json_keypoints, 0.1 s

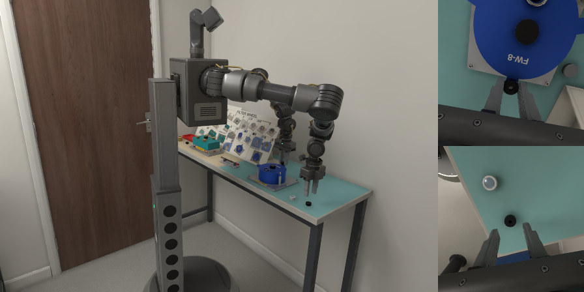R 458 -359 66, -1 0 -100, 98 21 -1, 39. L 510 -54 91, 0 -1 -100, -30 95 0, 24. Base. Camera -314 -1297 639, 33 89 -30, 94 -34 1
{"right": {"points": [458.7, -359.2, 186.0, 428.9, -365.2, 66.1, 487.0, -352.8, 65.8]}, "left": {"points": [510.0, -53.9, 211.4, 503.2, -33.6, 91.3, 516.3, -75.3, 91.5]}, "base": [0.0, 0.0, 0.000]}

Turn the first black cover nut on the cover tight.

{"right": {"points": [458.6, -359.1, 186.1, 428.8, -365.1, 66.3, 486.9, -352.7, 65.9]}, "left": {"points": [510.5, -53.2, 212.2, 501.4, -25.7, 92.1, 519.1, -81.8, 92.3]}}
